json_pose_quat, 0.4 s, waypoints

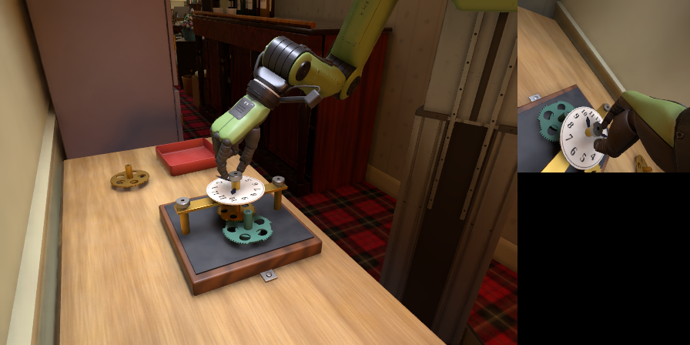R 443 -303 140, -4 -22 -98, 98 -18 0, 11, tips 16 28 124, 16 65 125, 7 43 63, -10 43 56. Base. Camera 869 114 430, -69 -57 -44, -64 77 1
{"arm": {"position": [0.443, -0.303, 0.140], "rotation": [0.070, 0.762, 0.638, -0.086], "gripper": 0.011, "thumb": [0.016, 0.028, 0.124], "index": [0.016, 0.065, 0.125], "middle": [0.007, 0.043, 0.063], "ring": [-0.010, 0.043, 0.056]}, "base": [0.000, 0.000, 0.000]}

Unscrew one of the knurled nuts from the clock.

{"arm": {"position": [0.444, -0.291, 0.140], "rotation": [0.006, 0.851, 0.526, -0.012], "gripper": 0.041, "thumb": [0.015, 0.007, 0.124], "index": [0.015, 0.085, 0.126], "middle": [0.007, 0.043, 0.072], "ring": [-0.010, 0.041, 0.064]}}
